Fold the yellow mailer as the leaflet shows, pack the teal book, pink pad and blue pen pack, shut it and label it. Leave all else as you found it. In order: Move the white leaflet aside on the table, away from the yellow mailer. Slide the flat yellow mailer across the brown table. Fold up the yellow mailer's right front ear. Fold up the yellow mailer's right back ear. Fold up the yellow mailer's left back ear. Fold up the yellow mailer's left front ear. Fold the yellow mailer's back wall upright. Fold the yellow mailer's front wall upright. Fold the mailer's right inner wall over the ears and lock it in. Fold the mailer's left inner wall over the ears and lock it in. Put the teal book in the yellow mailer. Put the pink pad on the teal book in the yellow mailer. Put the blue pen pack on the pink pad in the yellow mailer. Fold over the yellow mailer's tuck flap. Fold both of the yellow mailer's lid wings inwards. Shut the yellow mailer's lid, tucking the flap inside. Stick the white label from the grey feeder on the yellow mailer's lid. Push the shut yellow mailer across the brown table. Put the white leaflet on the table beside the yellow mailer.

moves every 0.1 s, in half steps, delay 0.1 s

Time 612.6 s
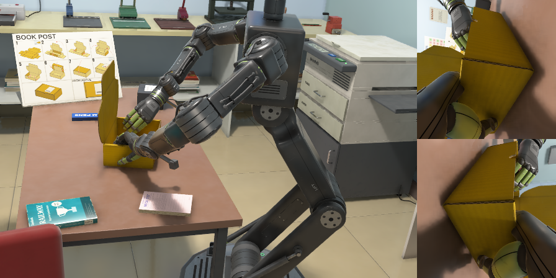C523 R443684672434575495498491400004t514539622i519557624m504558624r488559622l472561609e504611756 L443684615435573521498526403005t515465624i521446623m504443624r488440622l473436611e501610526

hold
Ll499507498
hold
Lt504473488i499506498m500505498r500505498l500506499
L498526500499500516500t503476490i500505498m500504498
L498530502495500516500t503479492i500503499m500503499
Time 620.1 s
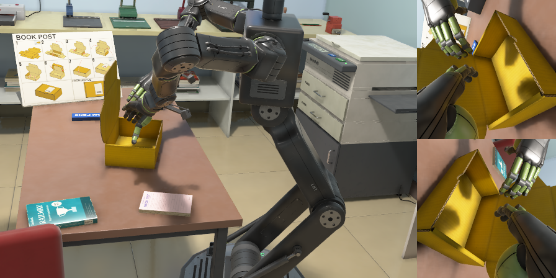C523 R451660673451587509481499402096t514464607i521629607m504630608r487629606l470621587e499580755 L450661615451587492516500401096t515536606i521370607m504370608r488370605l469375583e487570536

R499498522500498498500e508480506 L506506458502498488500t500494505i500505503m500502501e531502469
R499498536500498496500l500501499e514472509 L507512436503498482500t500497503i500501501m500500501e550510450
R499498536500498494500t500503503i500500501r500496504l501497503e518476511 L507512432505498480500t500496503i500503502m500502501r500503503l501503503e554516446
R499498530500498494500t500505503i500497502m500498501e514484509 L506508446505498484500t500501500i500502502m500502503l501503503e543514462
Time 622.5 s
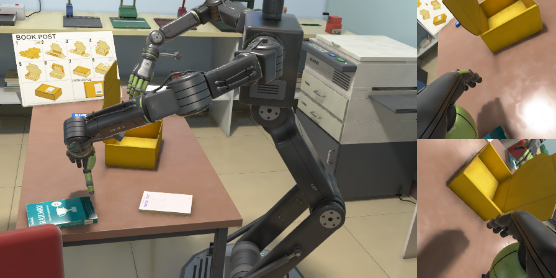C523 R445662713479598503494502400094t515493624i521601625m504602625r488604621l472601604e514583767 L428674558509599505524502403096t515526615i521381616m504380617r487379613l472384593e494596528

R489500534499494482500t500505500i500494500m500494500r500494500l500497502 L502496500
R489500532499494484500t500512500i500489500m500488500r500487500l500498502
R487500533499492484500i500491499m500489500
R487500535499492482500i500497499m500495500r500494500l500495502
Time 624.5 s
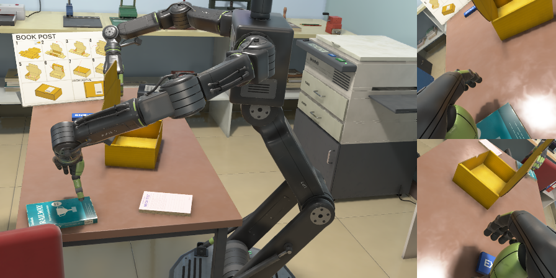C523 R420663721510599500516499401068t515505625i521588625m504589625r488589621l473591609e480590751 L422674548509599504532501405096t515526615i521381616m504380617r487379613l472384593e490595525

B536501529
B524501521
B510500510
hold
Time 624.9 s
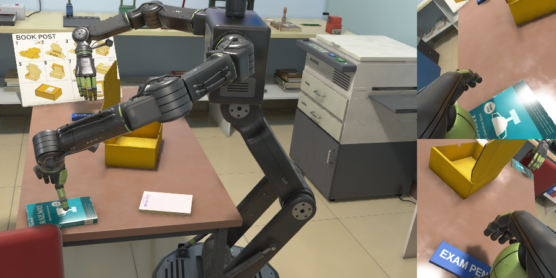C523 R399663710511599501524499403068t515505625i521588625m504589625r488589621l473591609e456590745 L415675538510599505539501408096t515526615i521381616m504380617r487379613l472384593e486595520

hold
hold
R494504499
hold
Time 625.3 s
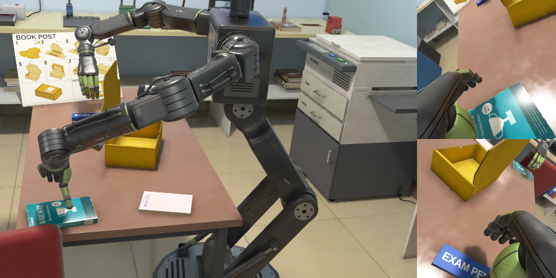C523 R401662711510599501523499403068t515505625i521588625m504589625r488589621l473591609e455590745 L417673538509599505539501408096t515526615i521381616m504380617r487379613l472384593e486595520

hold
hold
hold
hold
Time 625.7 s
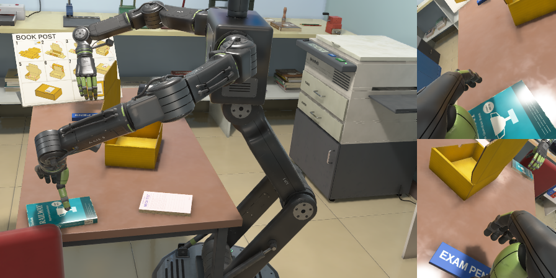C523 R400663711511599501524499403068t515505625i521588625m504589625r488589621l473591609e455590745 L416674538509599505539501408096t515526615i521381616m504380617r487379613l472384593e486595520

R500526500 L500522500t500502499i500498498m500498499r500499499l500498498
R498554500e490544483 L498546498t500503498i500497497m500497498r500498498e486540516
R498568500 L498552500i500498498
R500564500 L500540500l500499499
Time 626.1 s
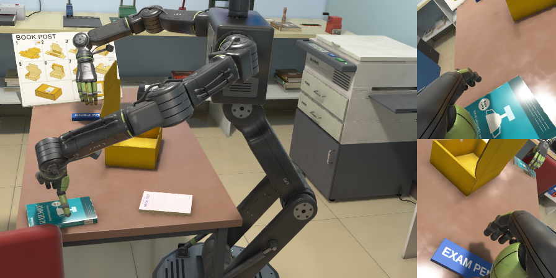C523 R400670711511599501523498403068t515505625i521588625m504589625r488589621l473591609e454594743 L416680538510599505539501408096t515527614i521379614m504378615r487378611l472382591e485599521

R502556502 L502532500t501502499
R502548502 L504528500t501498502i500504503m500505504r501504503l500503503
R502540500 L502516500t501495504
R502534498 L502504500t500496503i500504503m500505504r500504503l500504503
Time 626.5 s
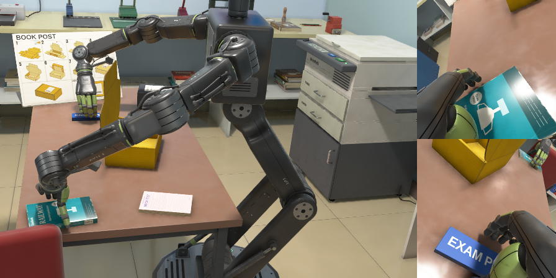C523 R400683711511599501523498403068t515505625i521588625m504589625r488589621l473591609e452603738 L416688538509599505539501408096t515527615i521381615m504380617r488379612l472383592e483605524

R502520500 Li500504503m500505503r500504503l500504504
Lt500499500i500504503r500504503l500504503
Lt500498500
Rt500504499i500494500m500495500r500495500l500495500 Lt500492504i500507505m500505503r500508505l500505504
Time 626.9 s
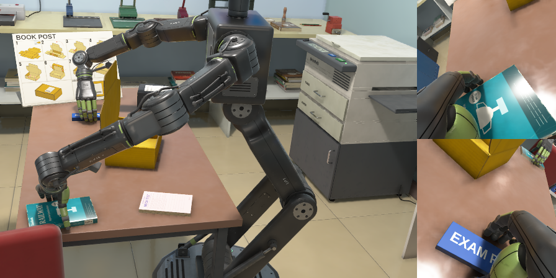C523 R400686711510599501523498403068t515505625i521588625m504589625r488589621l473591609e452606736 L416688538509599505539501408096t515523617i521385619m504386621r488384616l472388597e482605524

Lt500489506i500505503m500505503r500509505l500506505
Rt500505500i500494500m500495500r500495500l500495500 Li500508504m500505503r500505503
Rt500506500i500496500m500495500r500495500l500496500 Lt501501500i500504501m500505502r500499500l500505503
Rt500501500i501500500m500499500 Lt501495502i500507503m500501500r500501500l500505503
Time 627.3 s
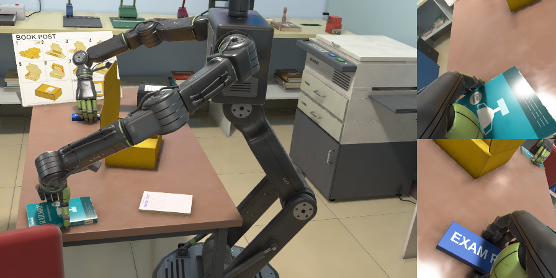C523 R400686711510599501523498403058t515510624i521582625m504584625r488584621l473585609e452606736 L416687538509599505539501408096t514520620i521389622m504390624r488390620l472394601e482605524

Rt500504500i500498500m500499500 Lt501489503i500508503r500502501l500503502
Rt500509500i500495500m500498500 Lt500487504
Rt500512499i500493500m500497500 Lm500501500
Rt500507500m500497500r500494500l500494500 Li499509504m500503501r500504501
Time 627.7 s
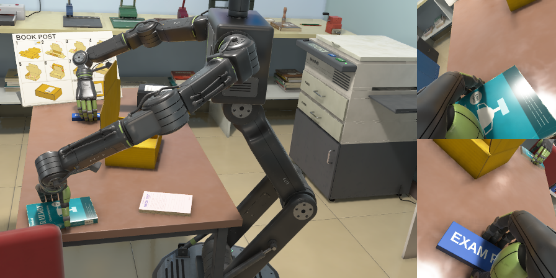C523 R400686711510599501523499403047t515517624i521578625m504582625r488581621l473582609e452606736 L416687538509599505539501408096t515518620i521389622m504390623r488390621l472398604e482605524

Rt500508499i500494499m500495500r500493500l500493500 Lt499489503i499510504m500504501
Rt501507499
Rt501509499i500492499m500496500r500499500l500496500 Lt498487503i500511504
Rt501510498
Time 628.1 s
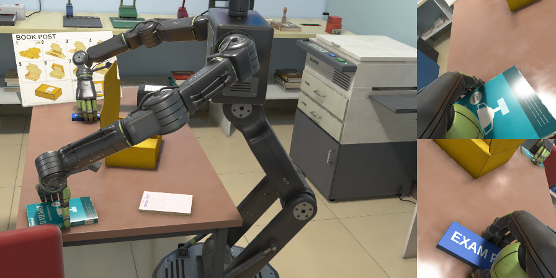C523 R400686711510599501523498403042t515519624i521576625m504577625r488576621l473575609e452606736 L416687538509599505539501408096t516517621i521389622m504391624r488391621l472398604e482605524

Ri500492499
Rt500511498l500498500
Lt498486503i500513504m501505500
Lt498482504i500515505m501507501r501505501
Lt497481504i499516505
Lt497480504
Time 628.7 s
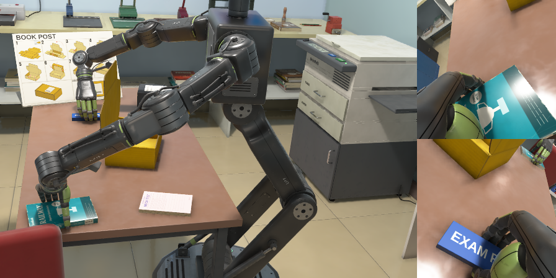C523 R400686711510599501523498403041t515520624i521576625m504577625r488577621l473572609e452606736 L416687538509599505539501408096t515517621i522389622m504390623r488390620l472398604e482605524

Li499516505r500504501
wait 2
R502482500 L502488500
R502466500 L502474500
R502450500 L502460502
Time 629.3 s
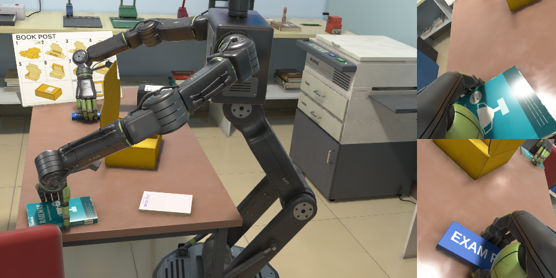C523 R399684711510599501523499403041t515520624i521576625m504577625r488577621l473572609e452606736 L416686538510599505539501408096t514516621i521389622m504390623r488390620l472398604e483605524

R504440500 L504454502
R504434500 L504446502
R502430500 L502440500
R502430500 L500438502
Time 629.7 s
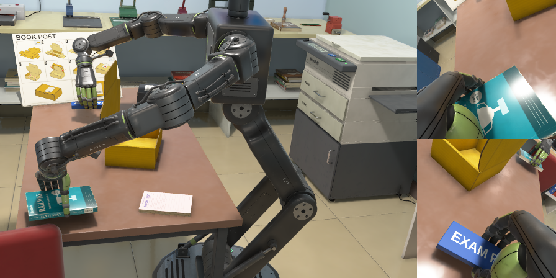C523 R399670711510599501524499403041t515520624i521576625m504577625r488577622l473572609e454597743 L416675538509599505539501408096t514516621i521389622m504390623r488390620l472398604e486598520

R504434500 L502444502
R502458500 L504464502
R502484500 L502484500
Lt499481504i499515505m500508502r501506502
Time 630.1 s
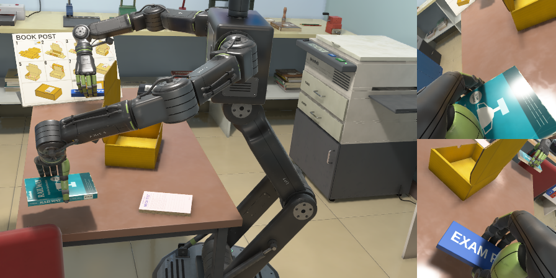C523 R400661711510599501523499403041t515520624i521576625m504577625r488577622l473572609e456593745 L416668538509599505539501408096t514516621i521389622m504390623r488390620l472398604e488595519

hold
hold
hold
L504496502
L504496502
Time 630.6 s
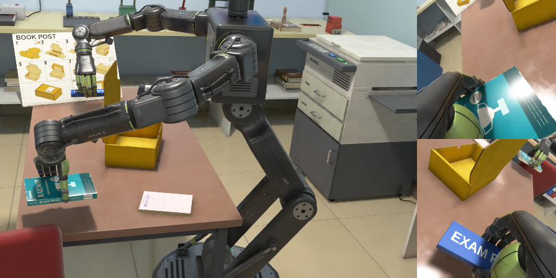C523 R400661711511599501524499403041t515520624i521576625m504577625r488577622l473572609e456593745 L416668538509599505539501408096t515516621i521389622m504390624r488390620l472398604e488595519

hold
hold
B499500500
B491500497
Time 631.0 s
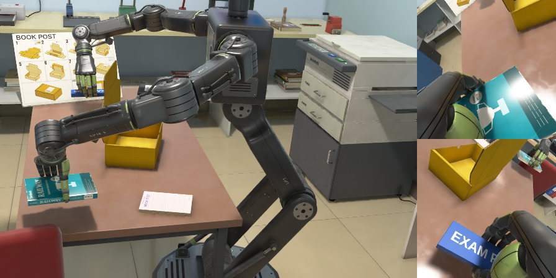C523 R400661711511599501523499403041t515520624i521576625m504577625r488577622l473572609e456593745 L416668538509599505539501408096t515517621i521389622m504390624r488390620l472398604e488595519

B477500492
L508492503 B462500487
B450499483
B444499481
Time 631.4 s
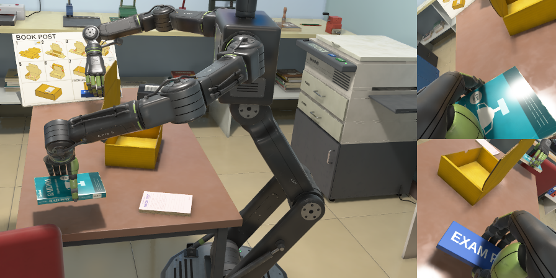C523 R412662715511599501521499402041t515520624i521576625m504577625r488577622l473572609e467593748 L424668542510599505536501407096t515517621i521389622m504390624r488390620l472398604e495595520

B445500482
B451500484
B463500488
Lt499482504r500506502 B479500493
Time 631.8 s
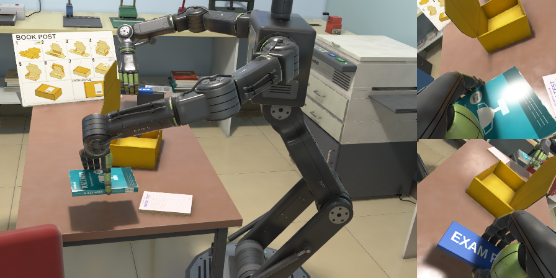C523 R440661724510599500516499401041t515520624i521576625m504577625r488577622l473572609e495593753 L443667550509599504532501405096t515517621i521389622m504391624r488390620l472398604e511595525

hold
hold
hold
hold
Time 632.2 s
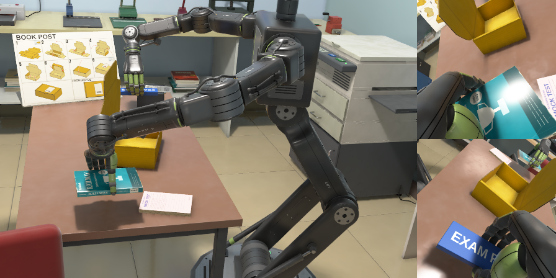C523 R442662724511599500515499401041t515520624i521576625m504577625r488577622l473572609e501593753 L444668551510599504531501405096t515517621i521389622m504391624r488391621l472398604e514595526

hold
Rt502510498i499492499 Lt498482504i500514505r501507502
hold
hold
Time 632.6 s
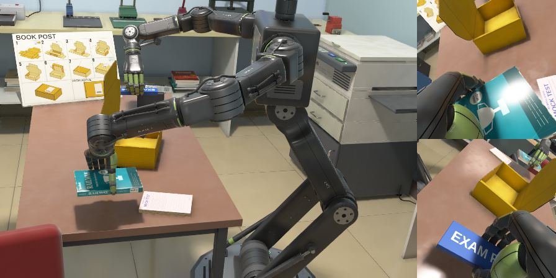C523 R443661725510599500515499401041t516520624i521576625m504577625r488577621l473572609e502593754 L445667551510599504531501405096t515517621i521389622m504391624r488391621l472398604e515595525

hold
hold
L509486532500484500500
Rt500510499r500499500 L514476562500468500500
